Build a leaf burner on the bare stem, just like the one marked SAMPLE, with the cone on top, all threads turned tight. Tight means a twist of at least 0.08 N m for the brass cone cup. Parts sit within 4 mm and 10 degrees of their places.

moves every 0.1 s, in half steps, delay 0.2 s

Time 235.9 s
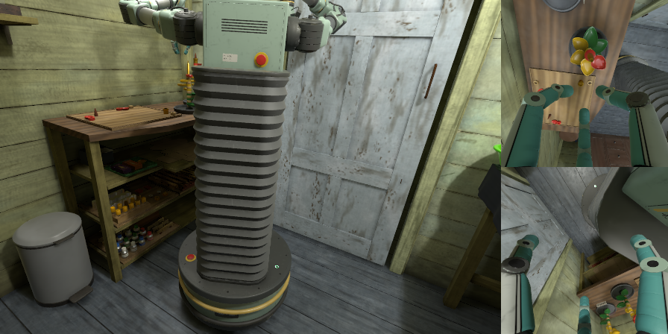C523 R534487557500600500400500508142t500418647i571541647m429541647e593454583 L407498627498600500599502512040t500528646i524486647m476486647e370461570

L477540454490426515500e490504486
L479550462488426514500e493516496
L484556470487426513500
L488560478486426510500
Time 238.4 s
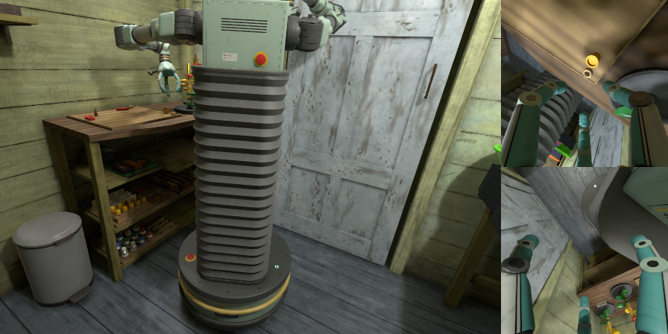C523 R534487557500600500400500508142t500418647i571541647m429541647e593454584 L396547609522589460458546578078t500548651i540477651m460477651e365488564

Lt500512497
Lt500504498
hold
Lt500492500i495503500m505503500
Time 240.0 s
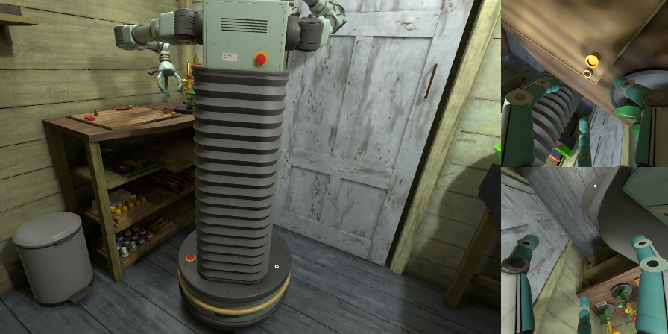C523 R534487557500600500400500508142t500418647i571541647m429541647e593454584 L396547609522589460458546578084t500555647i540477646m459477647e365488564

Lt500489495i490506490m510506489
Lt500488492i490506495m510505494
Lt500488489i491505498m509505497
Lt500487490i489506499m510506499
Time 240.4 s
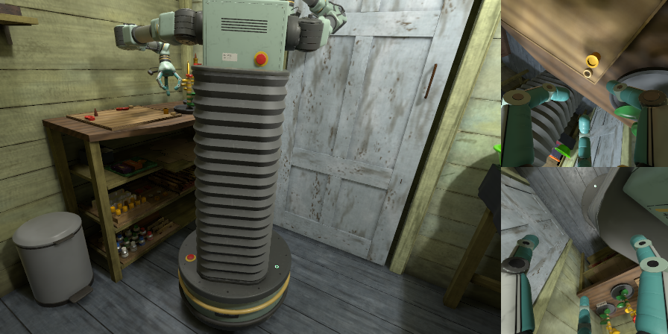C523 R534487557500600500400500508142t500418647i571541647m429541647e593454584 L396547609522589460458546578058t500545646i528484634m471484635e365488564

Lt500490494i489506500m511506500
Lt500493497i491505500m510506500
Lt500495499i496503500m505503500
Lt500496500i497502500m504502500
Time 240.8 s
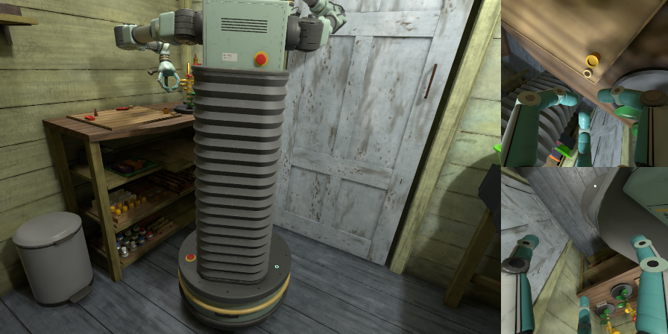C523 R534487557500600500400500508142t500418647i571541647m429541647e593454584 L396547609522589460458546578026t500528633i515491633m484491633e365488564

Lt500496500m502501500
Lt500490500
Lt500497499i498501498m502501498
Lt500496498i495503496m505503496
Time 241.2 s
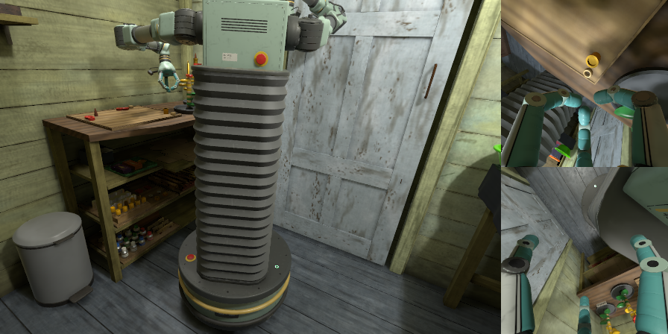C523 R534487557500600500400500508142t500418647i571541647m429541647e593454584 L396547609522589460458546578017t500524633i511494633m489493633e365488564

Lt500495500i500499500m499500500
Lt500495501i501499501m499499501
Lt500496501
Lt500500499i499501499m502501499
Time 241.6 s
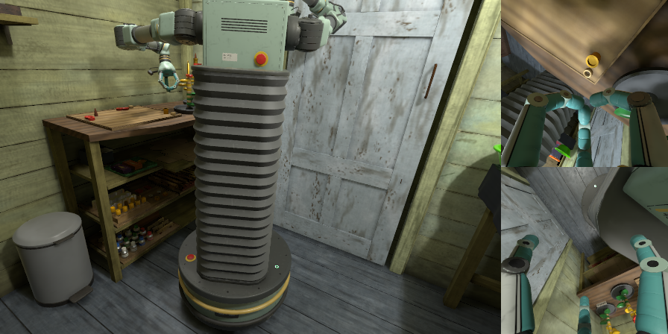C523 R534487557500600500400500508142t500418647i571541647m429541647e593454584 L396547609522589460458546578008t500516632i509495631m491495631e365488564

Lt500499500i501500500m499500500
Li501500501
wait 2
Li497502500m503501500
Li506497503m494496503
hold
Li506496503m494497503
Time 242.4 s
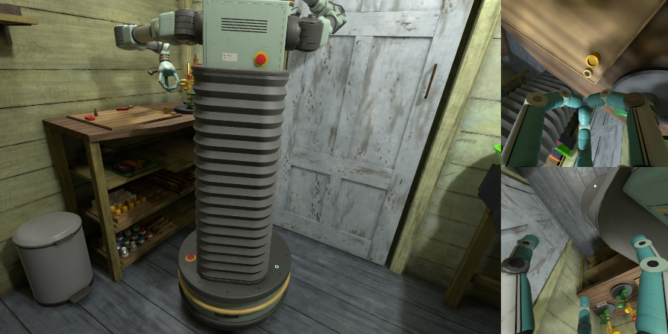C523 R534487557500600500400500508142t500418647i571541647m429541647e593454584 L396547609522589460458546578008t500513632i510495633m490494632e365488564

Li505497503m496498503
hold
Li503498502m498499502
Li502499502m498499502
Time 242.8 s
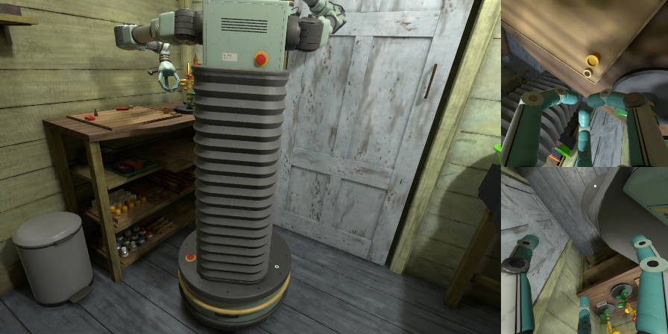C523 R534487557500600500400500508142t500418647i571541647m429541647e593454584 L396547609522589460458546578018t500513633i517491637m483490636e365488564

Li502499502m498499502
Lm498499502
Li502499502m498499502
Lm498499502
Li502499502m498499502
L504498498i502499502m498499502
L505512492m498499502
L510530485i502499502m498499502
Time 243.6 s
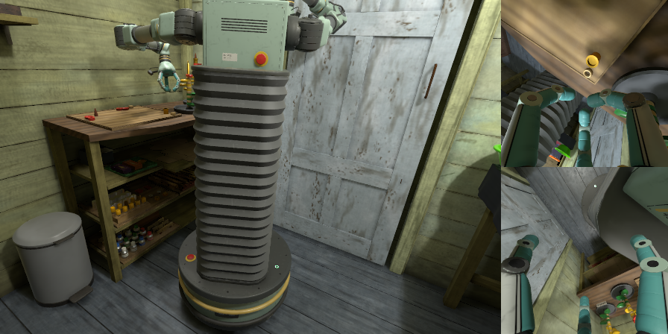C523 R534487557500600500400500508142t500418647i571541647m429541647e593454584 L396547609522589460458546578025t500513633i521488641m479488641e365488564

L514550475i502499502m498499502
L517562470i502499502m498499502
L517562470i502499502m498499502
L514552475i502499502m498499502
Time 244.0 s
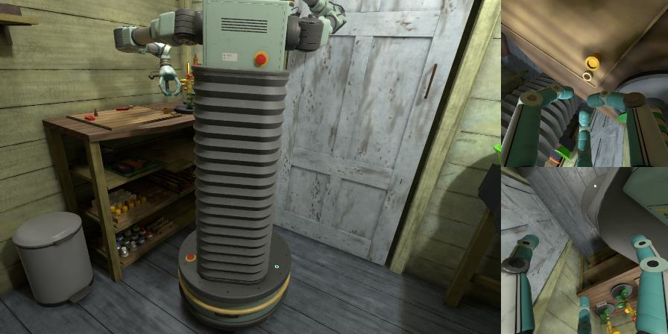C523 R534487557500600500400500508142t500418647i571541647m429541647e593454584 L397554606521589460458546578029t500513633i524486644m476487643e365490563

L511532483i502499502m498498502
Li502498501m498498501
Lm498499501
hold
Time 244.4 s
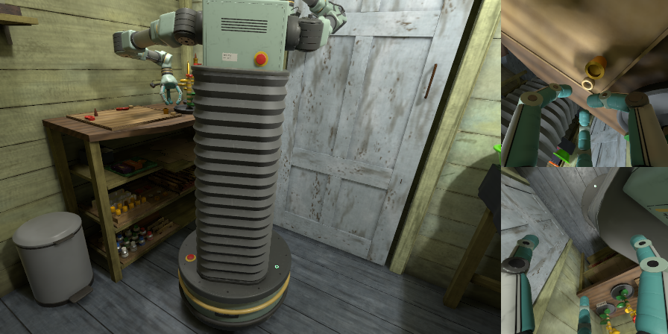C523 R534487557500600500400500508142t500418647i571541647m429541647e593454584 L399563602521589460458546578033t500513633i527485646m474485646e364495561

hold
L499514497
L501530496
L502542497
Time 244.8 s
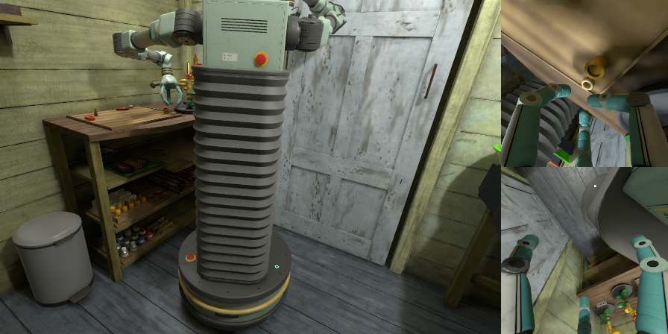C523 R534487557500600500400500508142t500418647i571541647m429541647e593454583 L399563602522589460458546578035t500513633i527484646m472484646e364495561

L503542499
L501538498
L502530497
L502516497
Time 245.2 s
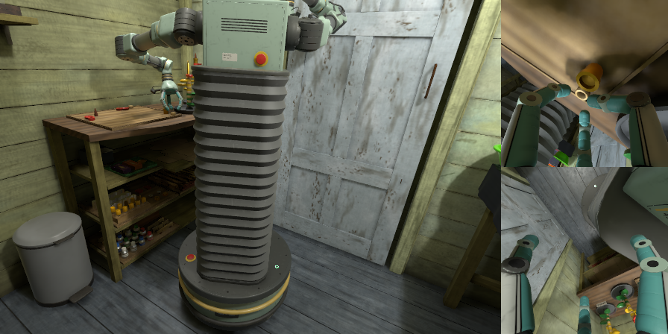C523 R534487557500600500400500508142t500418647i571541647m429541647e593454583 L399571602522589460458546578035t500513633i528484646m472484647e365498561

hold
L501498498
hold
hold
Li497502501m503502501
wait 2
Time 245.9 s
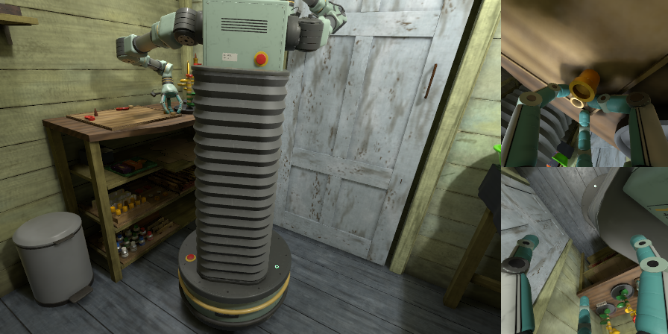C523 R534487557500600500400500508142t500418647i571541647m429541647e593454584 L399574602522589460458546578035t500513633i527484646m472484647e366500562

Li497502501m503501501
Li497502501m504502501
Li497502501m504502500
Li496503500m505503499
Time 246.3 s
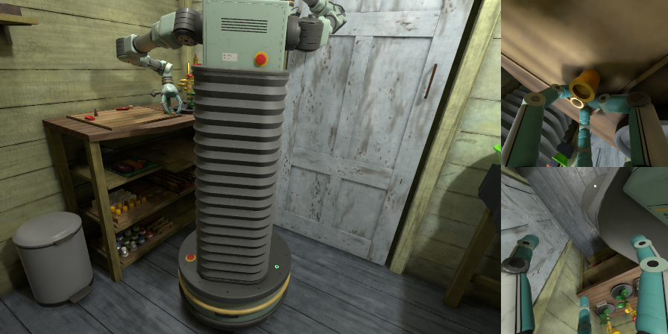C523 R534487557500600500400500508142t500418647i571541647m429541647e593454584 L399574602522589460458546578030t500513633i524486648m476486648e366500562

Li495503499m505503499
Li495503499m505503499
Li495503499m505503499
Li494503499m505503499
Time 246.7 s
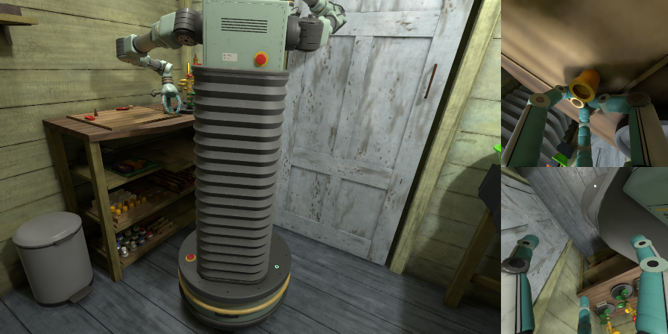C523 R534487557500600500400500508142t500418647i571541647m429541647e593454584 L399574602522589460458546578023t500513633i520489648m481489648e366500562

Li494502498m506502498
Li492502497m507502497
L501494498m508501497
L501478498i491501497m509501497
L501456498i491500497m509499497
L504430498500498500500
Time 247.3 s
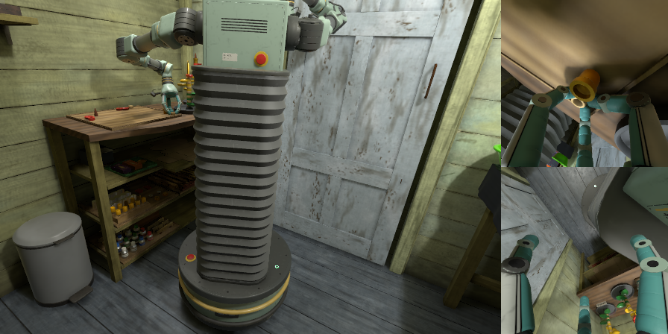C523 R534487557500600500400500508142t500418647i571541647m429541647e593454584 L399574602522589460458546578020t500513633i519490648m482491647e366500562

L504408498500492500500
L503388499500474500500
L502380501500454500500
L502386501500438500500
